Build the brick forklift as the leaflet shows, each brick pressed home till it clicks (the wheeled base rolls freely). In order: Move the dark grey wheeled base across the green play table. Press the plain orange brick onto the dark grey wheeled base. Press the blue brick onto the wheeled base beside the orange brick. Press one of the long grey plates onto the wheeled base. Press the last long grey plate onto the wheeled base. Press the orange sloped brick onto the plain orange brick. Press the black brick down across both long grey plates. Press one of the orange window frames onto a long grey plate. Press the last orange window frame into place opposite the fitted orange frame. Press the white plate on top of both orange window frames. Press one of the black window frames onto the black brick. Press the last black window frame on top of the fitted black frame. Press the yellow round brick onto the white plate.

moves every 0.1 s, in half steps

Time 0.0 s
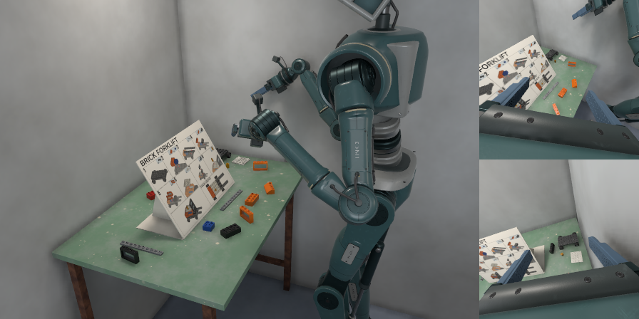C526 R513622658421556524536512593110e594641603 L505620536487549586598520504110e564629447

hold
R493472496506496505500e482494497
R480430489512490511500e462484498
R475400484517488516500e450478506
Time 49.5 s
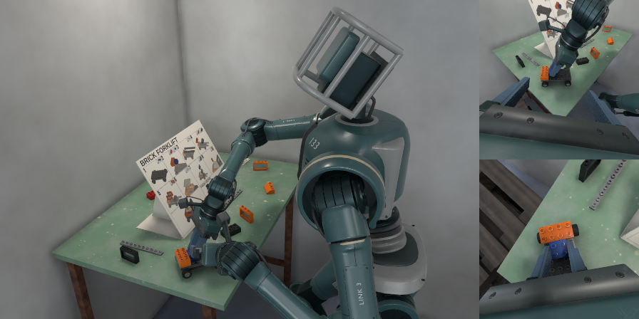C526 R459694489459590483463500593031e509628566 L479664454470549581595520524110e554672379

R500512500
R502518501501500498500
R504524501503500495500
R504528501
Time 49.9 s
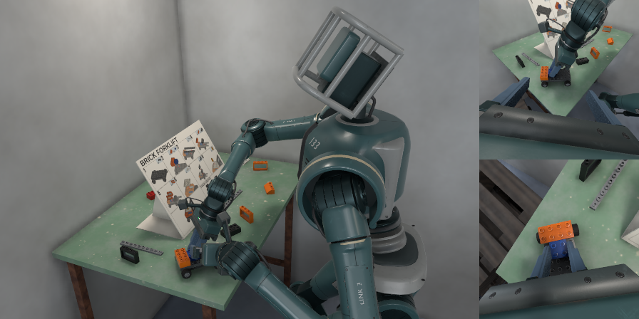C526 R459695489459590484463500593031e509629566 L479663454470549581595520524110e554672379

R505526503503500495500
hold
hold
hold
hold
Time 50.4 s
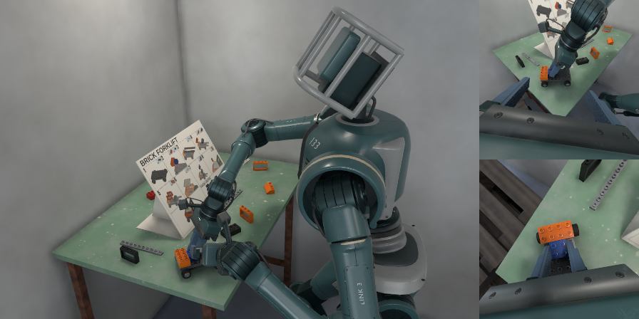C526 R459695489459590484463500593031e509629566 L479664454470549582595520524110e554672379

R502518501501500496500
R502512501501500498500
R500506500
R500502500500500500500
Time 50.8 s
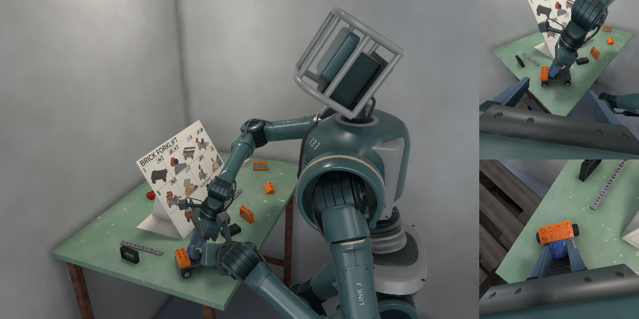C526 R459695489459590484463499593031e509629566 L479664454470549582595520524110e554672379

R500500500
R500500500500500500510
hold
hold
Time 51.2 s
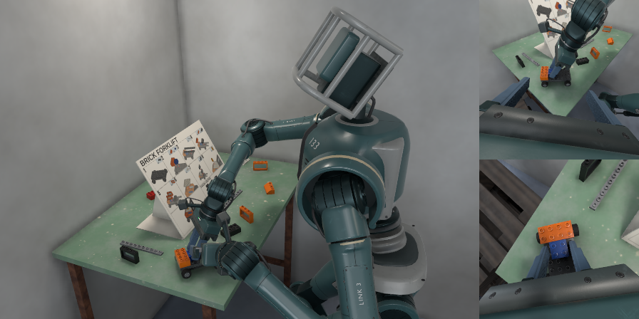C526 R459695489459590484463500593041e509629566 L478664454470549582595520524110e554672379

hold
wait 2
R501478502
R503456510500498500500
R508440533500494500500
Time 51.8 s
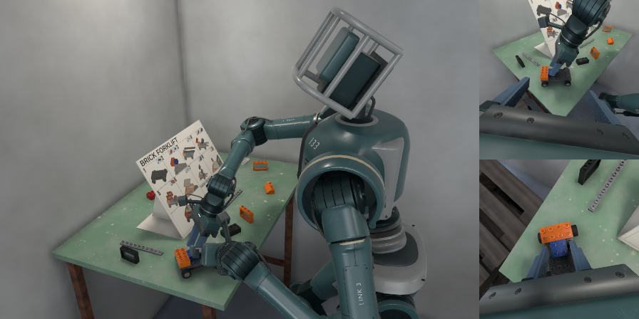C526 R459690490459590484462499593041e509627567 L478664454470549582595520524110e554672379

R515442560500486500500
R520456584500482500500e542460588
R525476595500478500493
R527492600500476500500
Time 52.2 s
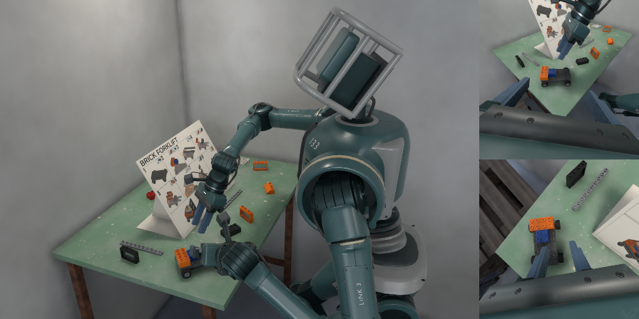C526 R463681505461590479451500587036e517619583 L478664454470549582595520524110e554672379

R527500602500476500500
R527504602502476499500
R527506602501476498500
R527506602501476498500
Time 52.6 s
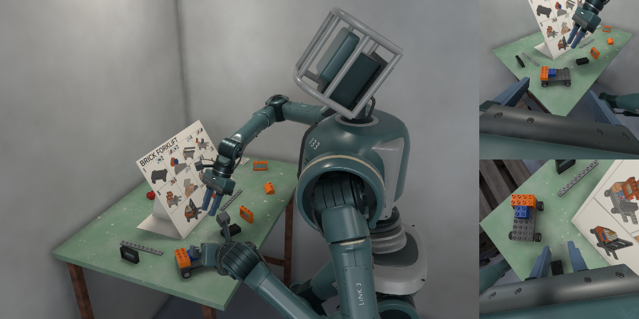C526 R470681526466590472437500578034e533618600 L478664454470549582595520524110e554672379

R528506604500478500500e581490551
R527506602500476500500
R527506602502476499500
R527508602502476499500
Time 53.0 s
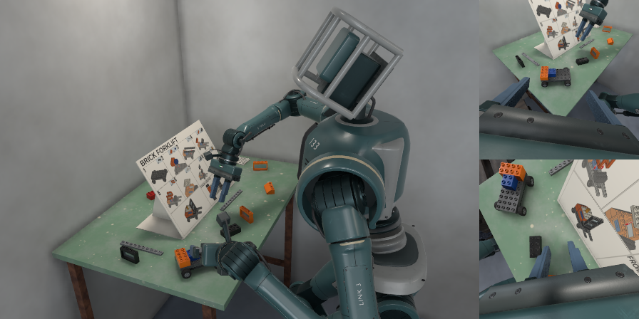C526 R476682548471590467425500566034e551617609 L478664454470549582595520524110e554673379

R527510602502476499500
R527518600500476500500
R526528597500478500500
R521540581502482499500
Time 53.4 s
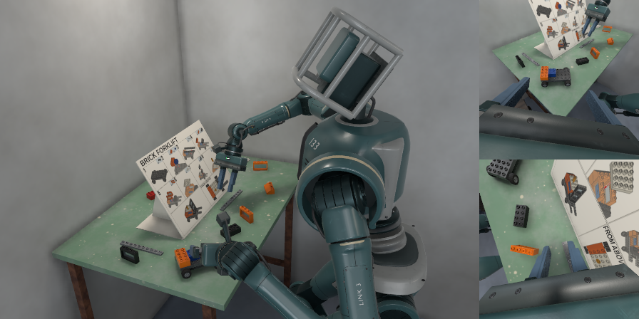C526 R482686569477590462415500553034e563618613 L478664454470549582595520524110e554673379

R517548560502484499500
R510550535
R505546517500496500500e493508498
R502534506
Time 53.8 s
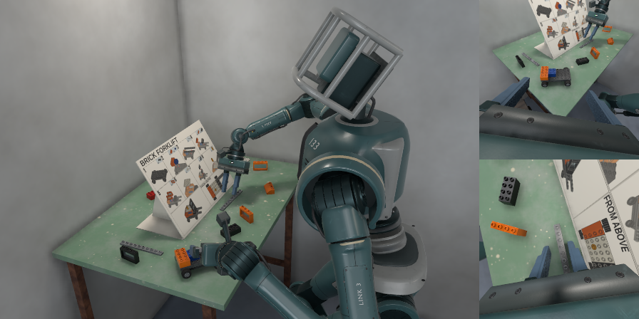C526 R484696577480590461412501547034e564621613 L478664454470549581595520524110e554673379

R499522502
R500512500
hold
hold
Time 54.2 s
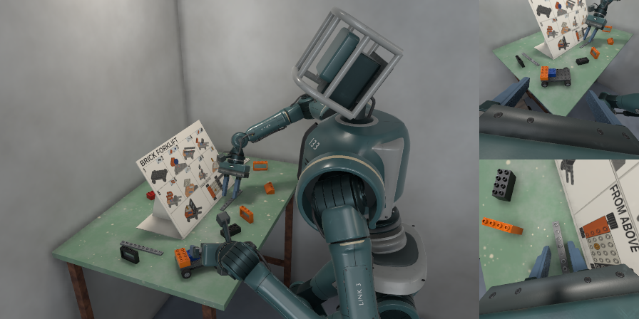C526 R484699578480590461412500547034e563621613 L478664454470549581595520524110e554673379

hold
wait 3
R498512499
R498524499499500498491
R499526498
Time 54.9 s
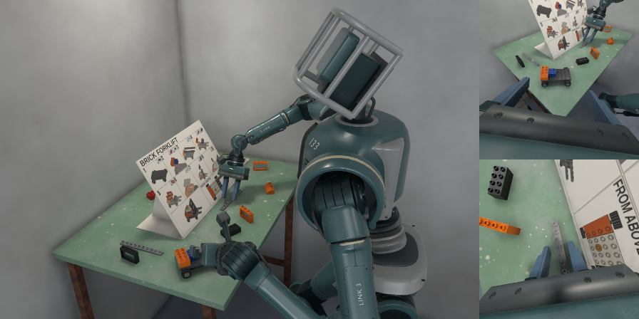C526 R484702578481590461412501547034e562622612 L478664454470549581595520524110e554673379

R500516500
R500508500
hold
hold
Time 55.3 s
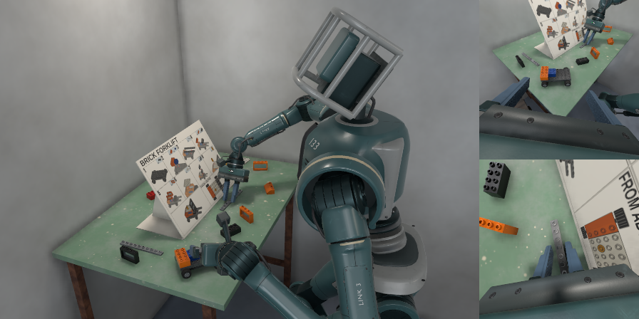C526 R484703578481590461412501547025e561623612 L478664454470549581595520524110e554673379

R500500500500500500475
hold
hold
hold
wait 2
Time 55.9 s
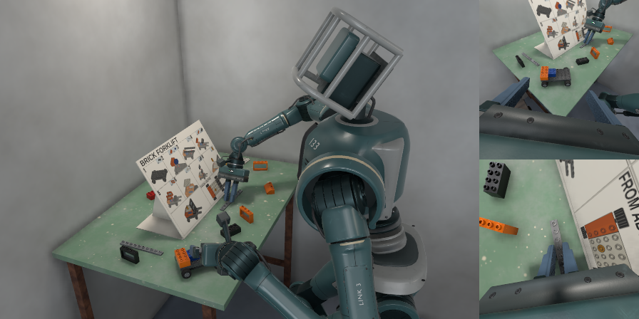C526 R484703578481590461412501547015e561623612 L478664454470549581595520524110e554673379

R500474500
R501448496
R497428474501504502500
R493426446500512500500
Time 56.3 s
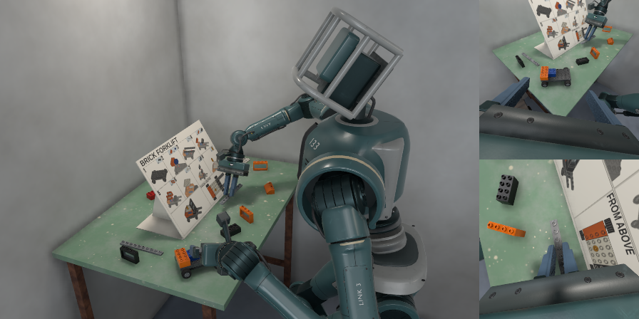C526 R484694575480590461412501548015e564620613 L479664454470549581595520524110e554673379

R489440418500518500500
R487460398500522500500
R486478387500524500500e451490487
R486488385500526500500e439490482
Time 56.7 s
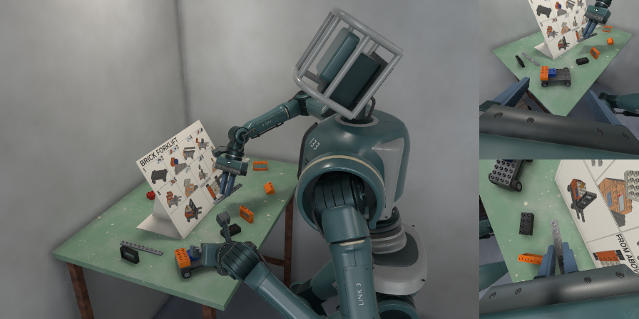C526 R481685556474590465420500560015e558617612 L478664454470549581595520524110e554672379

R486494385498526501500
R488496385498528499500
R486496385498528501500
R486496385498528501500
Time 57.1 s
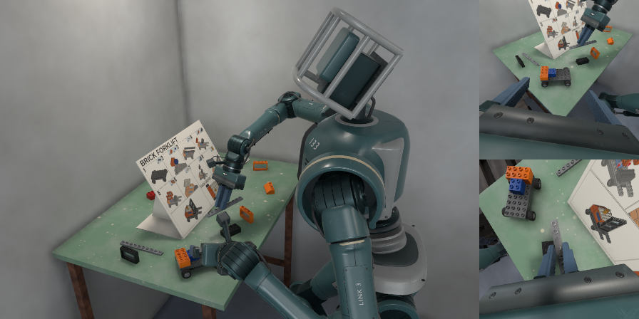C526 R478684532468590471433500574015e541618605 L478664454470549581595520524110e554673379

R486496385498526501500e408512433
R486496385498526499500e409512424
R486496387500526500500e412514413
R489496389500526500500e421520406
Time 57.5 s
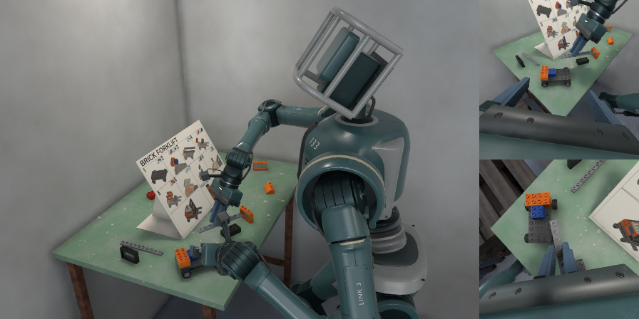C526 R474683508463590477447500585015e522621589 L478664454470549581595520524110e554672379

R490500399498524501500e433516405
R492508413498522501500
R492518436500516500500
R496526457500510500500
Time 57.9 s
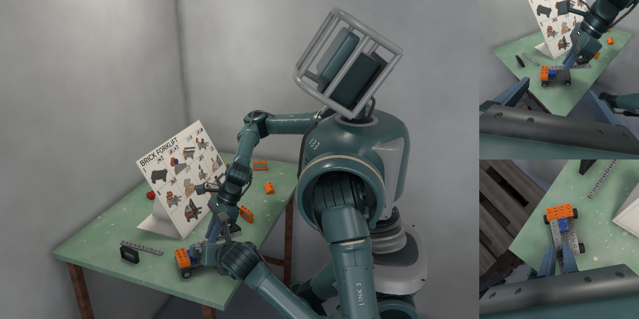C526 R472685490460590483461500592015e511625572 L478664454470549581595520524110e554672379

R498526480
R500520492498502501500
hold
hold
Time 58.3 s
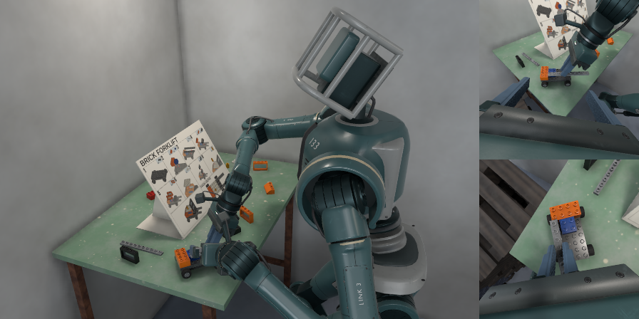C526 R472689487459590483463501593015e510628568 L478664454470549581595520524110e554672379

hold
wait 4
R499504502502500499500
R499510502
R498516501
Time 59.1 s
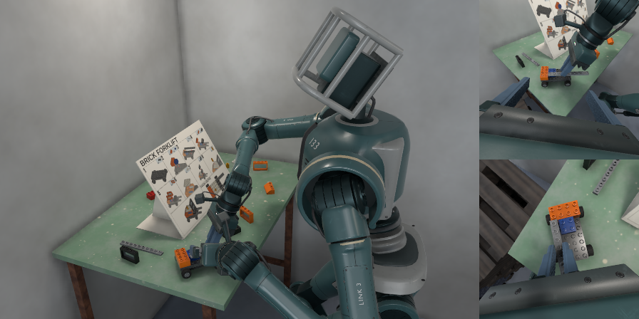C526 R471690487459590484463500593015e510628568 L478664454470549581595520524110e554672379

R500518500
R498516501
R498514501
R498510501
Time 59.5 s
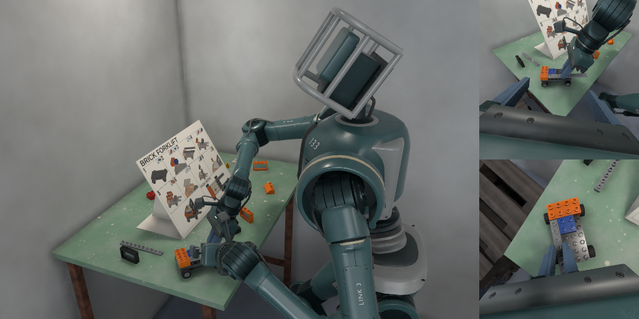C526 R471693488459590484463500593015e510630568 L478664454470549581595520524110e554672379

R498506501
hold
hold
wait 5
R500502500
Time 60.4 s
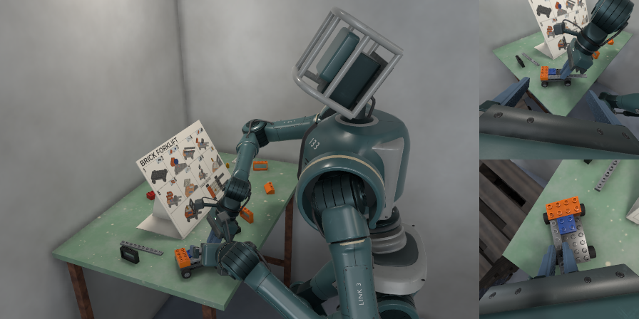C526 R471694488460590484463500593015e510630568 L478664454470549581595520524110e554672379

R500506500
hold
R500504500
R500504500
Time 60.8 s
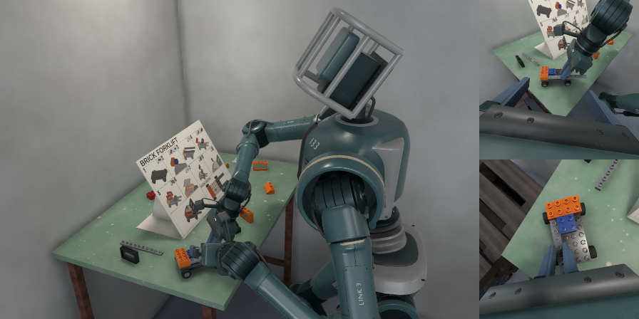C526 R471695488459590484463500593015e510631568 L478664454470549581595520524110e554672379

R500504500
hold
R501506498
hold
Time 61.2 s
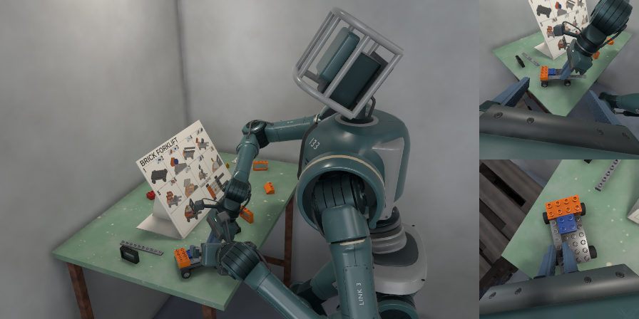C526 R471695487459590484463500593015e510631568 L479664454470549581595520524110e554672379

R502508499499500498500
R502512501
R502518501501500496500
R504526501
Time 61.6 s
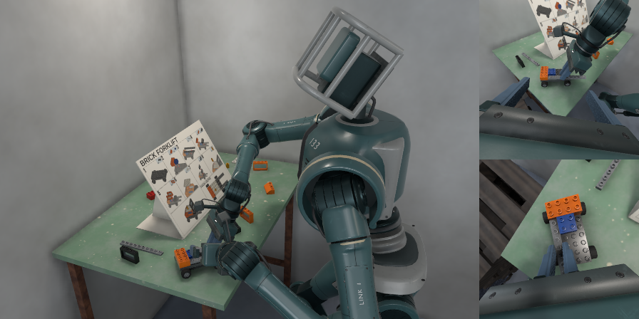C526 R471695487460590484463500593015e510631568 L479663454470549581595520524110e554672379

R502528501503500495500
R504530501
hold
hold
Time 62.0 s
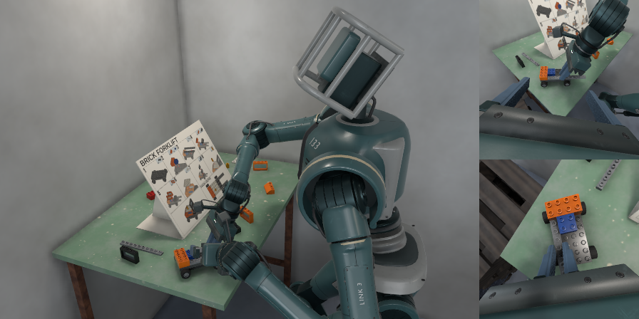C526 R470696487460590484463500593015e510632567 L479664454470549581595520524110e554672379

hold
hold
R504520501501500496500
R502512501501500498500
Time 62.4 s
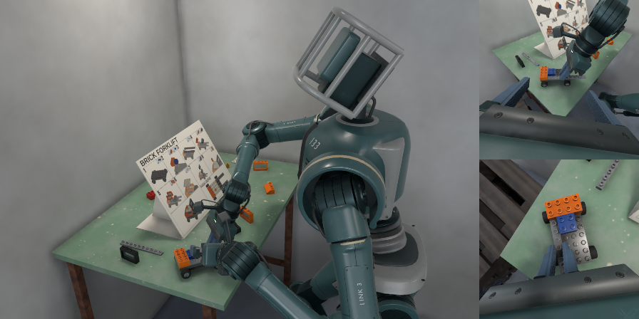C526 R471696487460590484463500593015e510632567 L479664454470549581595520524110e554672379

R500506500499500498500
R500502500500500500500
R499500498
R499500498500500500510
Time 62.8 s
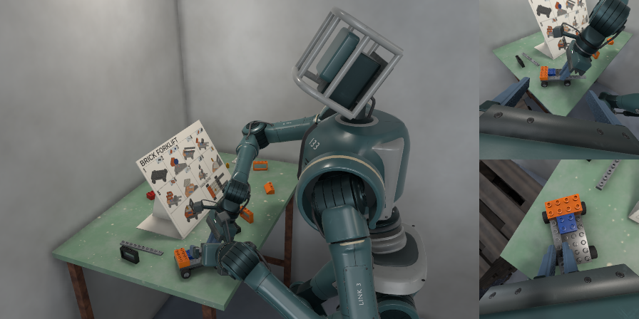C526 R471696487460590484463500593015e510632567 L478664454470549581595520524110e554673379

hold
R500500500
hold
hold
hold
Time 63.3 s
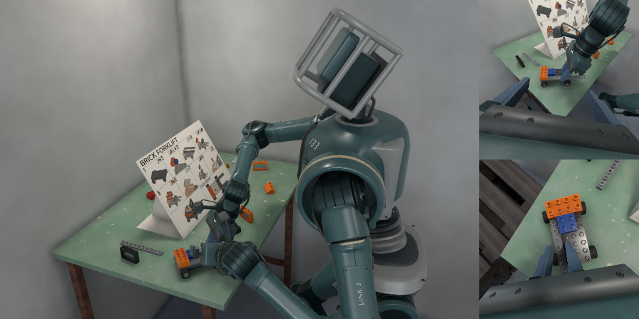C526 R470696487460590484463500593025e510632567 L478663454470549581595520524110e554672379

R498478501500502500500
R495454504500504500500e495472504
R474440512500514500500e492464500
R454442520500526500500e490464495
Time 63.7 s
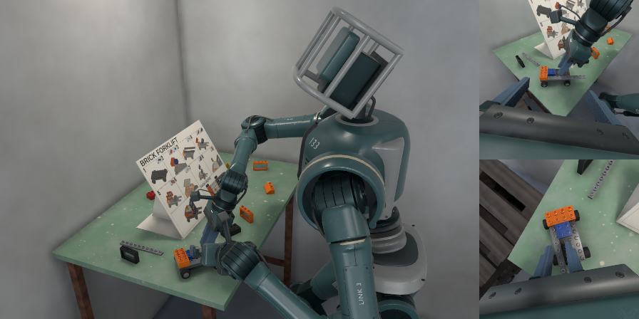C526 R467686489459590487470500595025e509627568 L479664454470549581595520524110e554672379

R439458526500534500500
R435478527500536500509
R433496528499538498500
R434504530499538498500
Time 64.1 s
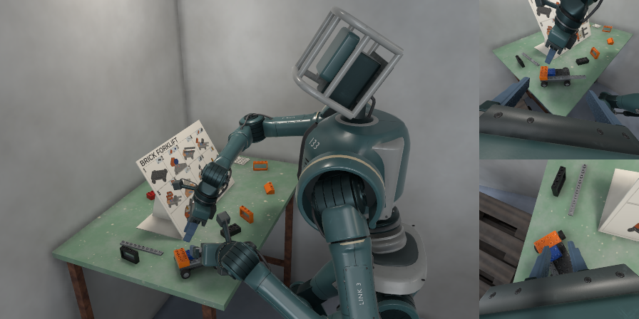C526 R453682495458591498496500600034e507624564 L478664454470549581595520524110e554672379

R435508527500538500500
R436510529500538500500
R436516529500538500500
R436524529500536500500
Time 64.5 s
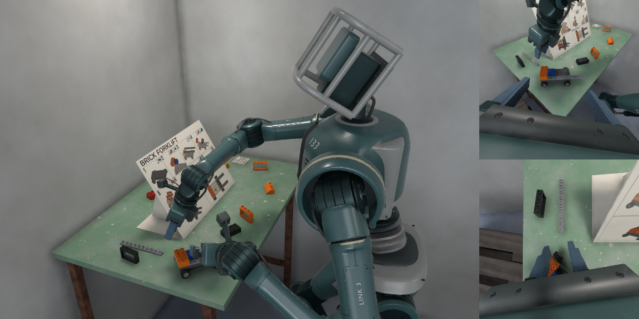C526 R440685501459591510523500597034e505625557 L478664454470549581595520524110e554672379

R443536525500532500500
R454548520500526500500
R470552513501518502500
R485548506501510502500
